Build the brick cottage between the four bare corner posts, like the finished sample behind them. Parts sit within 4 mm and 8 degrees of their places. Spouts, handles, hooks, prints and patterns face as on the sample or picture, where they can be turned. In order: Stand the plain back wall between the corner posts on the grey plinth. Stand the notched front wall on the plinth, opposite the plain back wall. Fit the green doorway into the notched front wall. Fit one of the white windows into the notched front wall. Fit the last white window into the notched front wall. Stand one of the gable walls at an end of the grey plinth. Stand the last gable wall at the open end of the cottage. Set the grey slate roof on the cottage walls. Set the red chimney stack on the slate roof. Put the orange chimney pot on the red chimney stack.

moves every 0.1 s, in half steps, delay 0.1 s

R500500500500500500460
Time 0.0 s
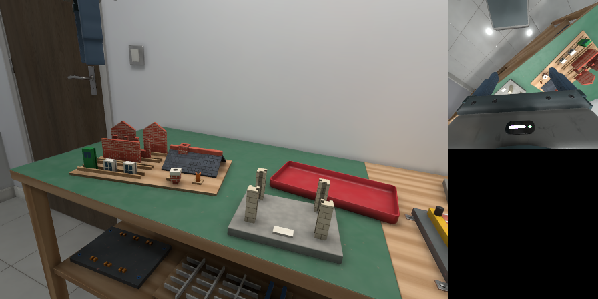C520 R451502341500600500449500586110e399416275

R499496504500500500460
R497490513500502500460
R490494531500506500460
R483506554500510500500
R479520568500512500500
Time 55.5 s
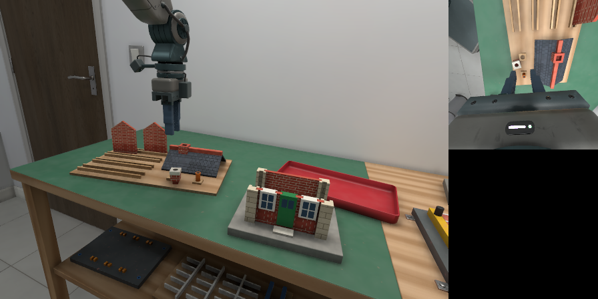C520 R464541399503600500517499599030e428442328

R422492573498492490500
R422494573499494492500
R422492573499494492500
R419492573498494493500
R419492573498494493500
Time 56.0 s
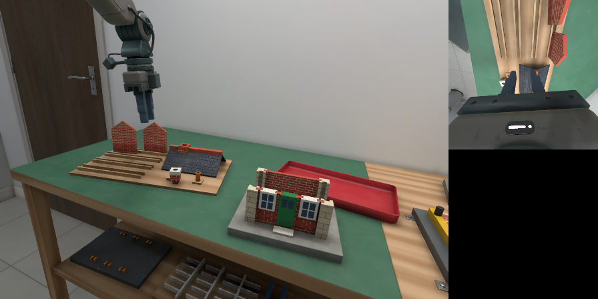C520 R443539418511599499511500599030e416448340

R422494570499494492500
R426496568501494493500
R431502562500496494500
R441512555500498497500
R455518541500498497500
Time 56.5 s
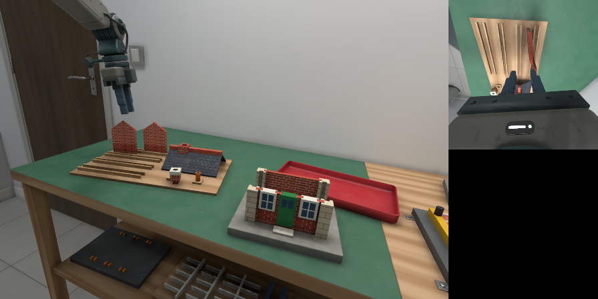C520 R426539434517599498507500600030e407458349

R474520525
R488516511
R497510503
hold
R500498500
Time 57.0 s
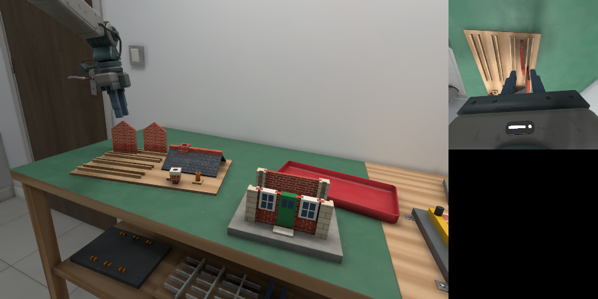C520 R420543439518598498507500600030e403465354

hold
hold
R498508499
R498518499500500500484
R500530500
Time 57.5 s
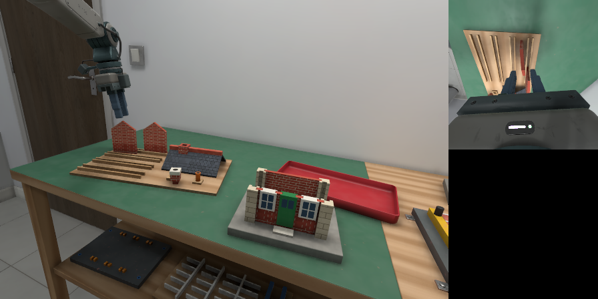C520 R420544439517598499507500600030e403465354

R500538500501500498500
R498534499
R498522499
R501510498
hold
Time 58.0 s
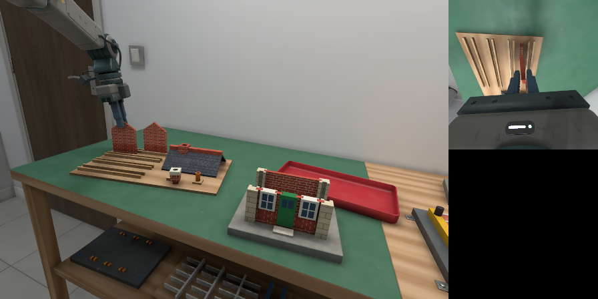C520 R420551439518598499507500600014e402468356

hold
hold
hold
R500500500500500500494
hold
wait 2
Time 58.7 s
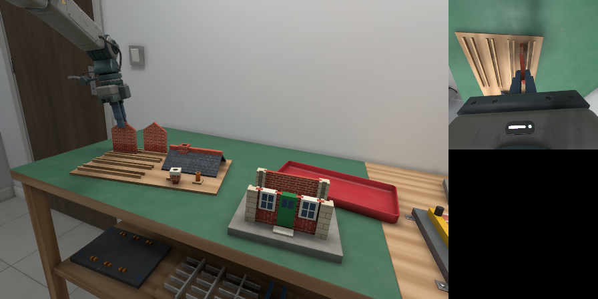C520 R420551439518598499507500600008e402468356

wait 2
R500488500
R501474498
R516456490502496501500
R534448476500494500500
R551448465500492500500
R560456457500490500500
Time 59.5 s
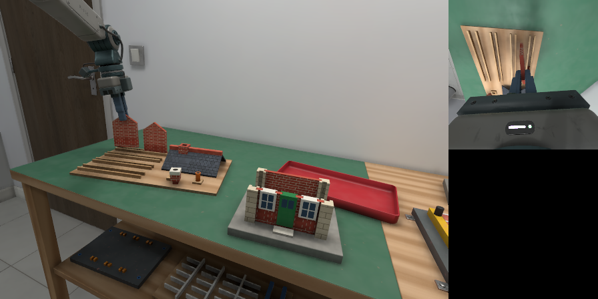C520 R425542436518598500503500600008e405459351

R572462449500484500500e544446454
R582464444500482500500
R587466440499478502500
R586468439499476502500
R586474439500474500500
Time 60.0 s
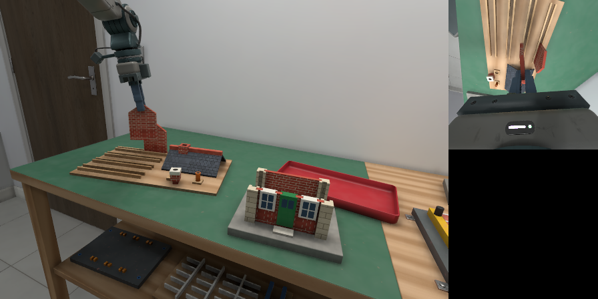C520 R445533422517598503487500599008e417446337

R589480439500474500500
R589486439500472500500
R589490439500472500500
R590492437500470500500
R589492439498468499500
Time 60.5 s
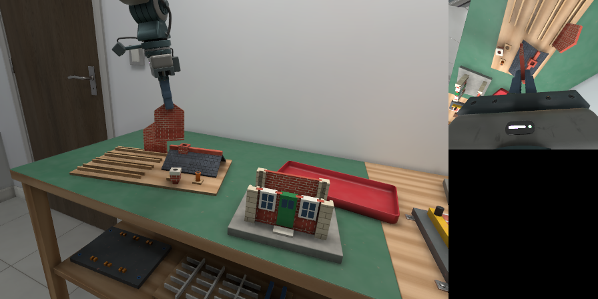C520 R469528406516598507463499593008e428439324

R589492439498468499500
R589492439500468500500
R590494437500468500500
R590492437500468500500
R589492439500468500500
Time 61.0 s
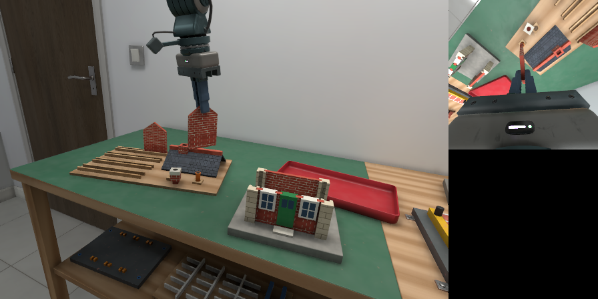C520 R493527389514598511437500578008e440438313

R589492439500468500500
R590494437500470500500
R589494439500472500500
R589494439500472500500
R589494439500472500500
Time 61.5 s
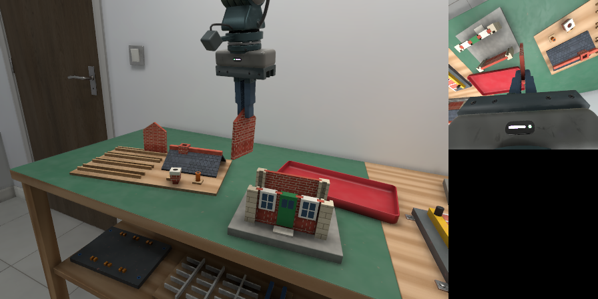C520 R514525375510598514420500560008e450441305

R590496437501474498500
R587496438500476497500
R582498441498480499500
R577502447500484500500
R567512455500488500500
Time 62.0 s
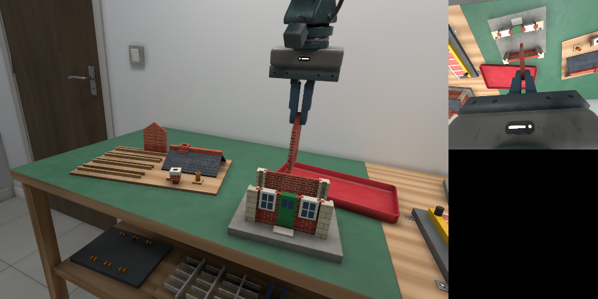C520 R539524357507598516408500538008e466452297

R555518463501490498500
R535520474
R519518487500498500500
R507510495
hold
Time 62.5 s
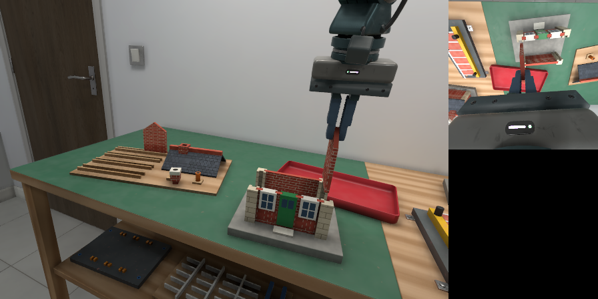C520 R550529350506598517406500533008e471458295

hold
hold
R498502499501500498500
R498504496504500498500
R498502493507500498500
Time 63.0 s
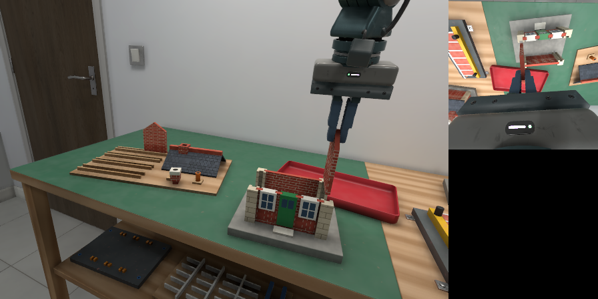C520 R549529350507598517406501533008e471457294

R498502493507500498500
R500502494505500497500
R500504494505500497500
R498506496504500498500
R498506496504500498500
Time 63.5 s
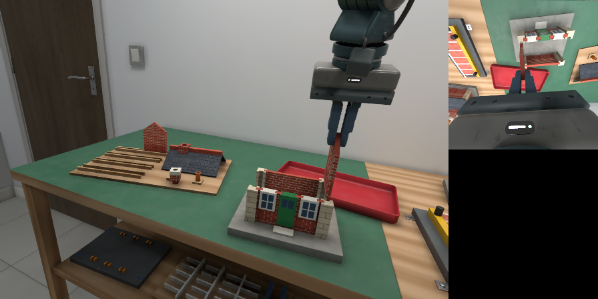C520 R549530348509597522406501533008e470455291

R498506496503500500500
R500506494
R500506500496500502500
R502506504492500504500
R502506507489500504500
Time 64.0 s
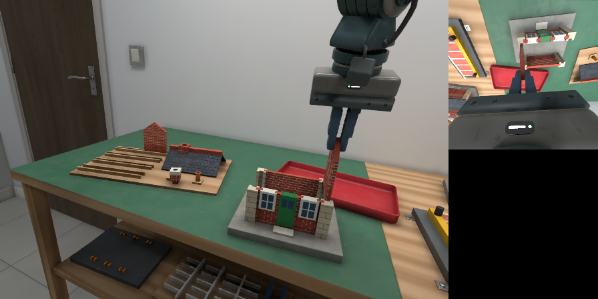C520 R549532348508597522406501533008e471456291

R504508508489500504500
hold
hold
hold
hold
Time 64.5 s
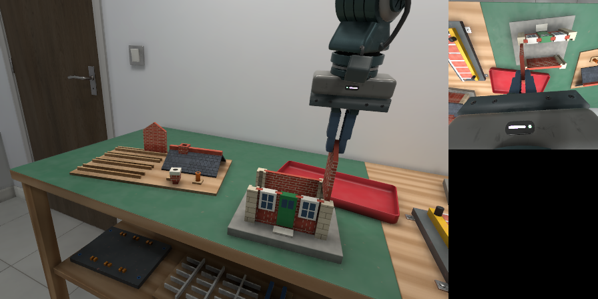C520 R550533349506598517405501533008e472459294

R500508500
R500516500
R500530500
R502540501
R500546500
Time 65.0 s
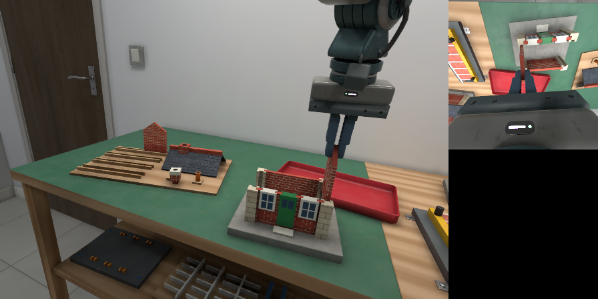C520 R550538349507598517406501533008e473460295

R500546500
R500538500
R500528500
R500518500
R500512500e505506494
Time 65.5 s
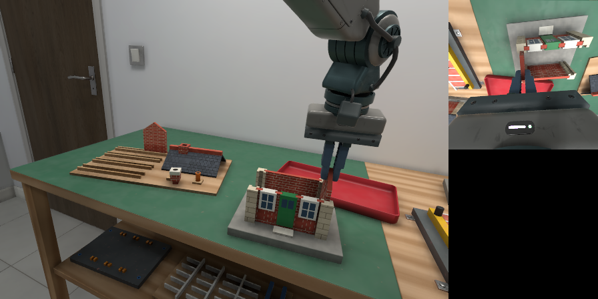C520 R550548349506598517406501533008e475463295

hold
hold
hold
R500504500500500500511
hold
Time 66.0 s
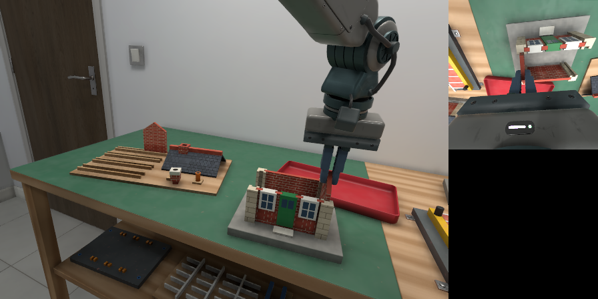C520 R550549349507598517406501533008e475464294

hold
hold
R498492499
R500480500
R495462503
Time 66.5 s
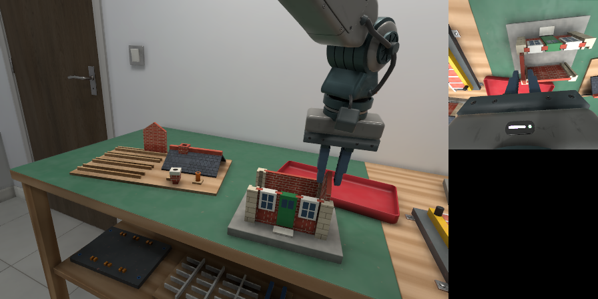C520 R550548349507598517406501533019e475464294

R486444514500504500500
R467444530499508502500
R446462548499514502500
R430482561497520500512
R420492569496524502500
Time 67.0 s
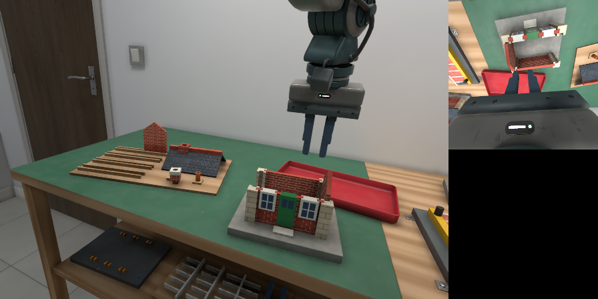C520 R539537358508599515409501542031e467454299

R415498572496528502500
R415502572496532502500
R415500572497536503500
R418500572496538505500
R419500570496538505500
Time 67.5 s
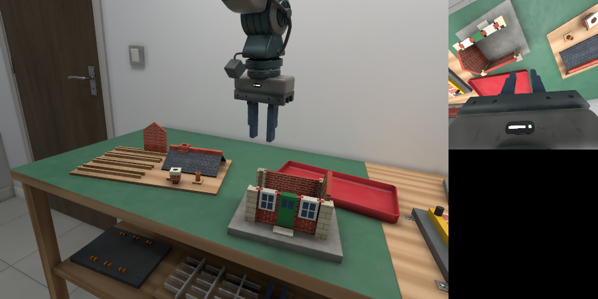C520 R517537378509599509426501567031e455448312

R419500570496536505500
R420500566497538503500
R423502566497538503500
R423500566497538503500
R423500566498538506500
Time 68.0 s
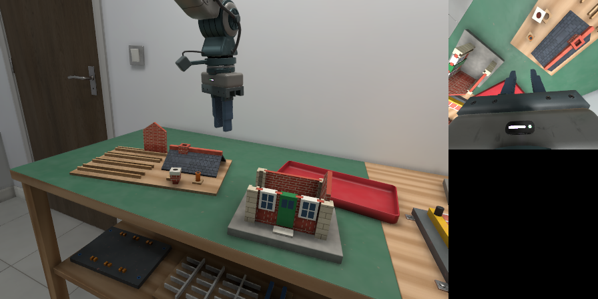C520 R496537396508600504453501588031e443449325

R422502567498538506500
R422502567499538504500
R419500570499536504500
R417500573499536504500
R415500575499536504500
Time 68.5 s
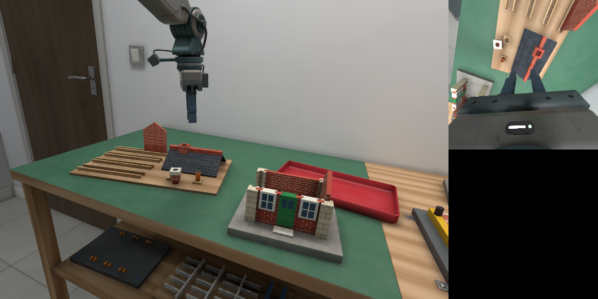C520 R475537414504600500485501599031e433455338

R412502575502534504500
R417502573502532504500
R419502570502528504500
R426510566500522503500
R435516558500518503500
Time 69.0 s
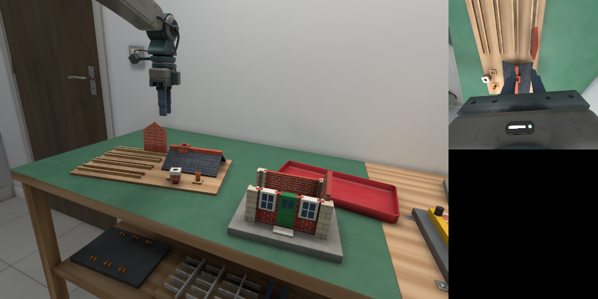C520 R452538433501600500512500599031e423467351

R452522544500512503500
R474524525502506501500
R488518511
R496508502500502500500
R499502502
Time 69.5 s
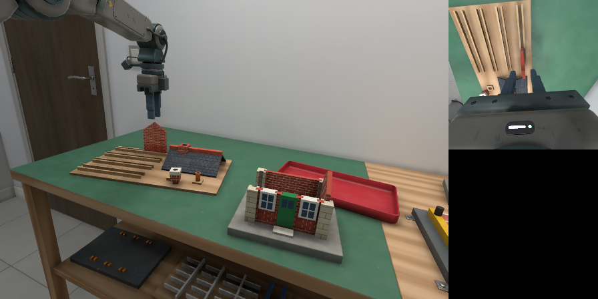C520 R445543440500600500519500598031e420474355

hold
hold
R498508499
R498516499501500498483
R498528499
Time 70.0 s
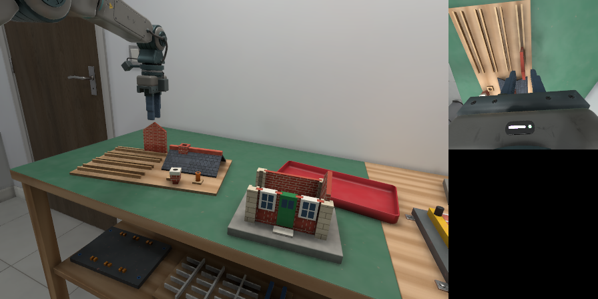C520 R445545440500600500519500598028e420475356

R498534499
R498534499
R500522500
R500510500
hold
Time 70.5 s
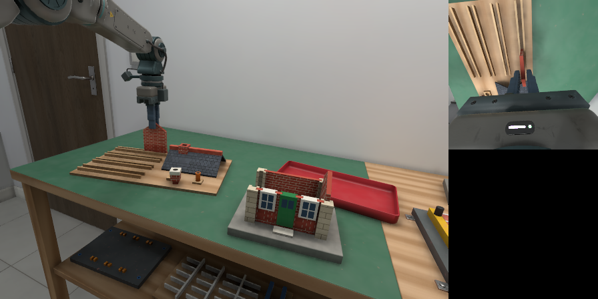C520 R445551440501600500519500598014e420476356

hold
hold
R500498500500500500494
hold
hold
hold
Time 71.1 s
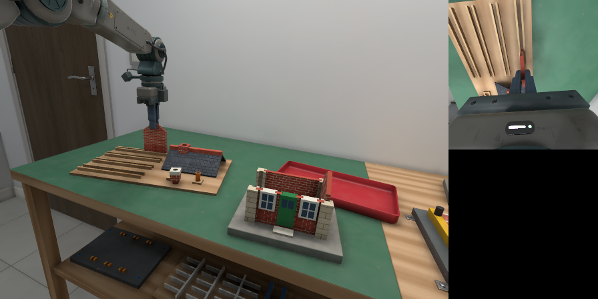C520 R445551440501600500519500598008e420477356

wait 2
R500488500
R503472497
R510454488500498500500
R519442477500494500500
R530436465500490500500
R539436457500486500500
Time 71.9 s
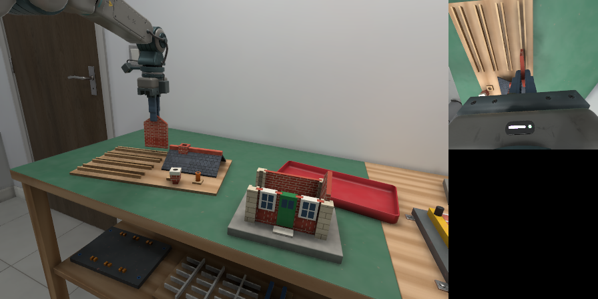C520 R447543437501600500517500599008e421472354

R552442445500478500500e530440452
R560452436500472500500
R562466430500468500500
R561482431500464500500
R560492433499464502500
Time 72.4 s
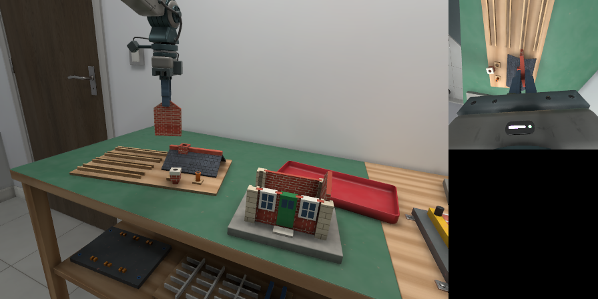C520 R462529421501600501493499600008e429453339

R560494436499464502500
R555494439500464500500
R553494440500464500500
R552494442500464500500
R554494443500464500500
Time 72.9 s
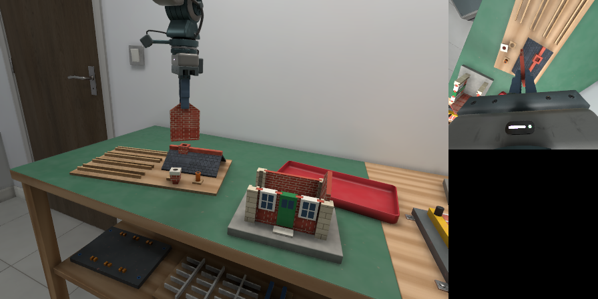C520 R475528406500600500463500593008e436448330

R551496443500464500500
R551494443500464500500
R552494442500464500500
R553494440500464500500
R557494439500464500500
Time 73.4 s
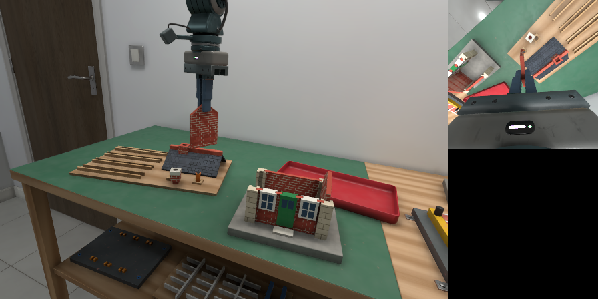C520 R491527389500600501432500574008e444443318

R557494436500464500500
R560496433500464500500
R564494431500464500500
R564496431498468499500
R563500432498472499500
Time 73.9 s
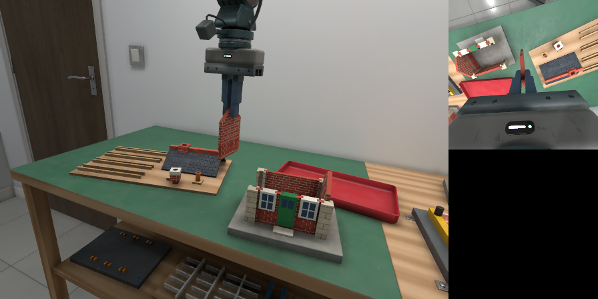C520 R507525372500600501412500548008e451442308

R552508442500478500500
R543516453500484500500
R527520468500490500500
R514518483500494500500
R505510494
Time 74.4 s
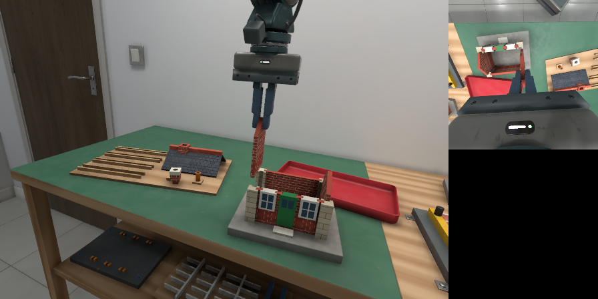C520 R518528360500600500406500534008e455444303

R501504498
hold
hold
R500500500501500498500
R498502499504500498500
R498502496507500498500
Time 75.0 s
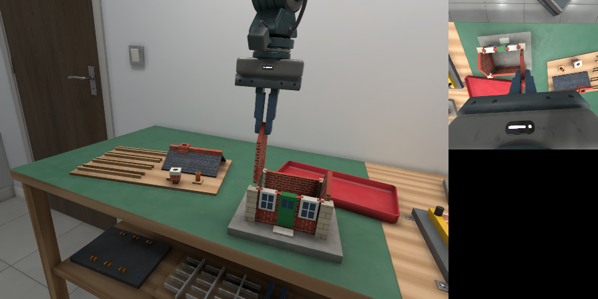C520 R519530359500600501405500533008e456444303

R498502496507500498500
R500502497507500498500
R500504497
R500504497504500498500
R498508496504500498500
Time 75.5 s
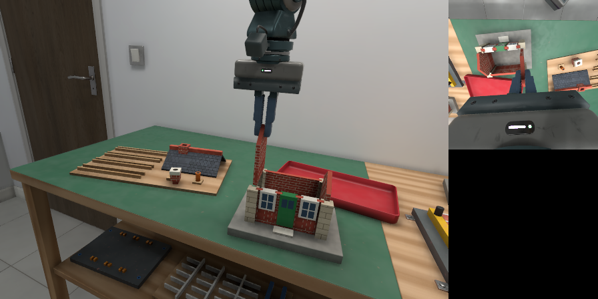C520 R519531358502600506405500533008e455442299

R498508496
R500506497
R500504500496500502500
R502504504493500502500
R502508507489500504500
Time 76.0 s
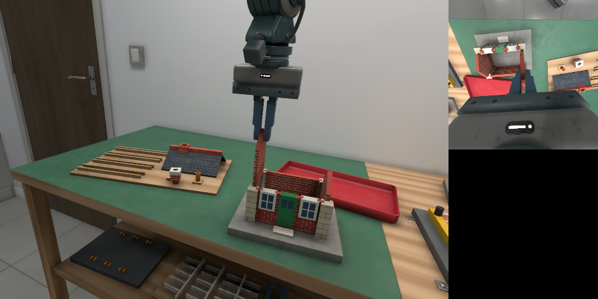C520 R518532358502600506405500533008e456443300

R504508508489500504500
hold
hold
R500498500
hold
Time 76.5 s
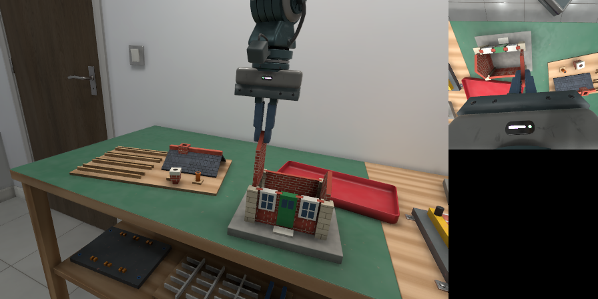C520 R519534359500600501405500533008e457445303

hold
hold
R500506500
R500516500
R500530500
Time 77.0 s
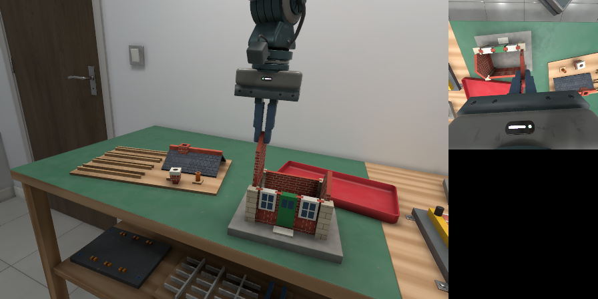C520 R519535359500600501405500533008e457446304

R500542500
R500548500
R500546500
R500536500
R501528498
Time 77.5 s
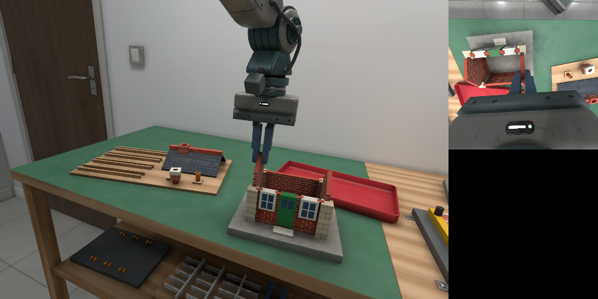C520 R519546359500600500405500533008e460449305

R501520498
R501512498
hold
hold
R500504500500500500511
hold
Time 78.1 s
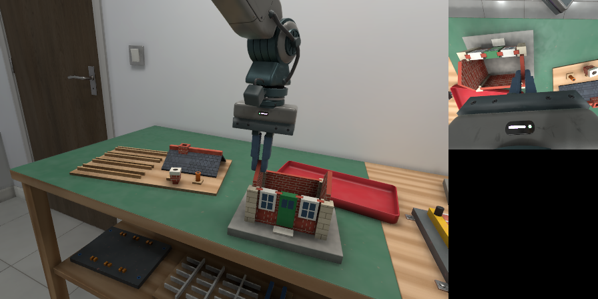C520 R519549359500600501405500532008e461451306

hold
hold
R500494500
R501482498
R496464505500502500500
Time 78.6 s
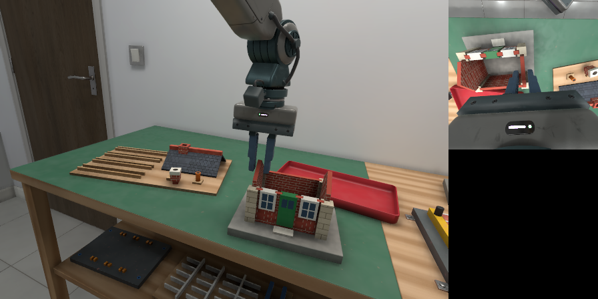C520 R519549359500600501405500532019e461451306

R489446517500508500500
R480448533500514500500
R472466545500522500500
R466486552499530502516
R463498555500534500500
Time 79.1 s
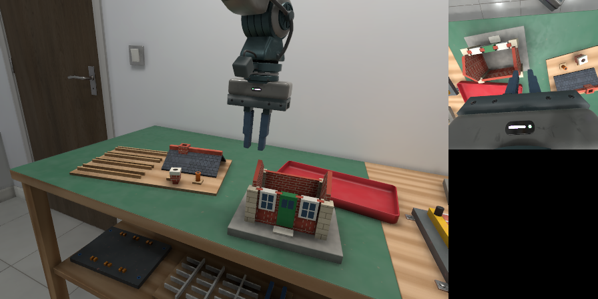C520 R515539365500600501409500542019e456447308

R465506554500536500500
R469510549500538500500
R471512546500538500500
R472512545500536500500
R471510544500536500500
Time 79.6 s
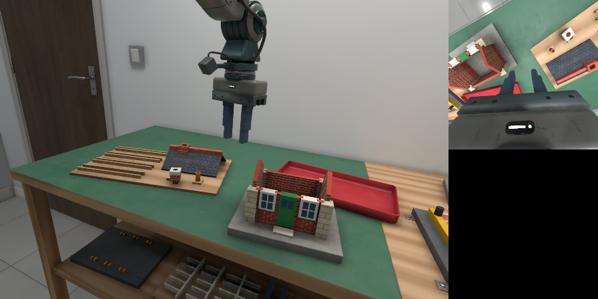C520 R506540380500600500430500572035e451450319

R472510542500536500500
R472508542500536500500
R474510540500538500500e491514526
R474512543500538500500
R474510543500536500500
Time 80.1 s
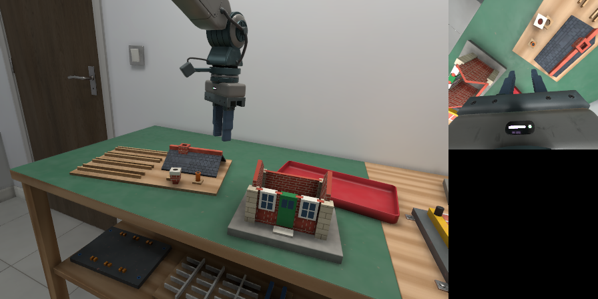C520 R498543391500600500458500591035e447453327

R472510542500536500500
R471510544500536500500
R471510546500536500500
R470512548500538500500
R469514549500536500500
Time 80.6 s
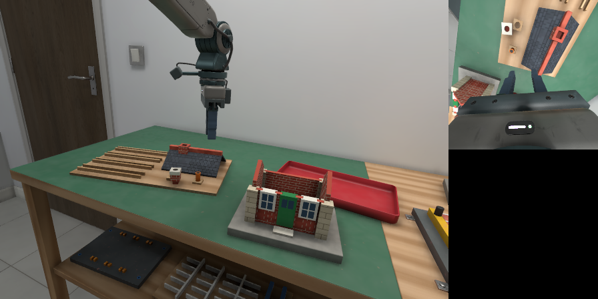C520 R491546403500600500491500600035e442459336

R469516549500534500500
R469522549500530500500
R469528549500526500500
R474530543500520500500
R484528528500512500500
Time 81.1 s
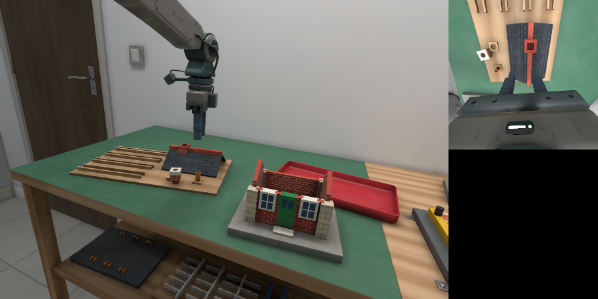C520 R482551416500600500519500598035e438469345

R492520512500506500500
hold
hold
R500500500
hold
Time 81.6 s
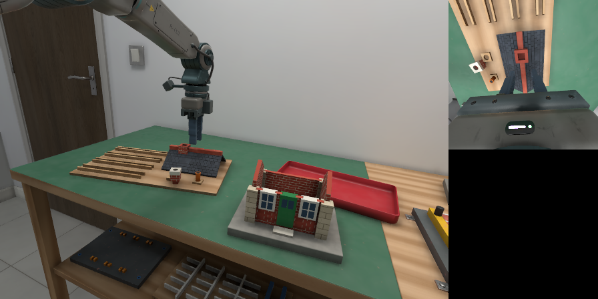C520 R480555419500600499523501597035e438471346

R500504500
R500508500501500498500
R498518499
R498528499
R498530499
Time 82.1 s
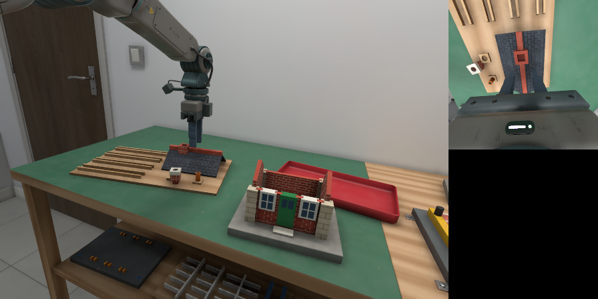C520 R480559419501600500523500597035e438472347

R500524500
R500514500
hold
hold
R501498498501500498475
